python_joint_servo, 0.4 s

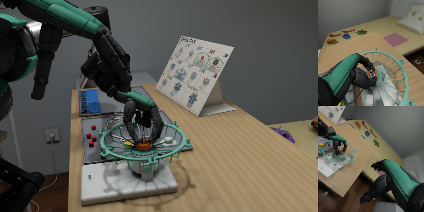R joints 106 79 -51 126 -80 89 -154, 419 -238 322, 0 0 -100, 91 42 0, 96, tips 15 -12 123, 21 106 124, 4 106 125, -13 107 122, -28 104 102. L joints 120 42 -110 129 49 -62 123, 490 6 117, 9 -44 -89, -98 -21 1, 21, tips 17 -30 123, 23 -63 124, 6 -69 125, -10 -43 56, -22 -42 51. Torso joints 161. Base. Camera 540 -647 442, -2 94 -34, 100 2 -1
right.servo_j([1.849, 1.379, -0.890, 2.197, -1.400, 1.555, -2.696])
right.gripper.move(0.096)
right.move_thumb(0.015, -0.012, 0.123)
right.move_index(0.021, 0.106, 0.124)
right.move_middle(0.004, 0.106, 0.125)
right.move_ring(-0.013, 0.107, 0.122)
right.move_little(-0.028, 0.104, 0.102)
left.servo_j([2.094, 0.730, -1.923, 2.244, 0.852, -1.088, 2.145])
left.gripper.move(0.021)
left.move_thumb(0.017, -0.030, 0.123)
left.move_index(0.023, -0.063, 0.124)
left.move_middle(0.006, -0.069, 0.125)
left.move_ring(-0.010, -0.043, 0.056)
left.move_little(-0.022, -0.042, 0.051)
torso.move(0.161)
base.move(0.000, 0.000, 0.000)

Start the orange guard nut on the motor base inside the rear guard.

right.servo_j([1.850, 1.378, -0.889, 2.196, -1.399, 1.558, -2.696])
left.servo_j([2.192, 0.820, -2.066, 2.083, 1.365, -0.541, 1.178])
left.gripper.move(0.007)
left.move_thumb(0.016, -0.041, 0.120)
left.move_index(0.022, -0.059, 0.123)
left.move_middle(0.006, -0.059, 0.123)
